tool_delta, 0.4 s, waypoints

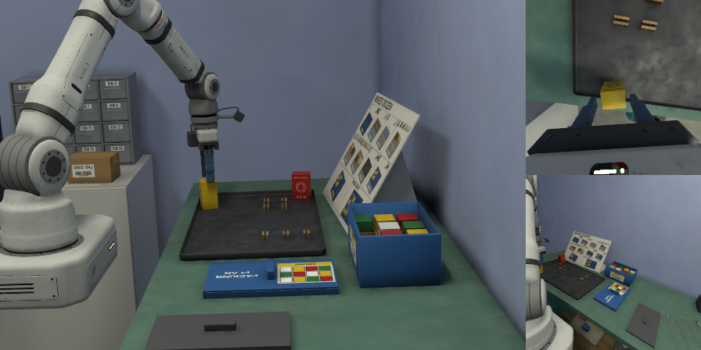R -156 433 1970, 0 100 1, 22 0 -98, 60. Base. Camera 520, -1 22 98, 100 4 0

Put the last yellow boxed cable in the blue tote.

R500500508501500501475 B499500500
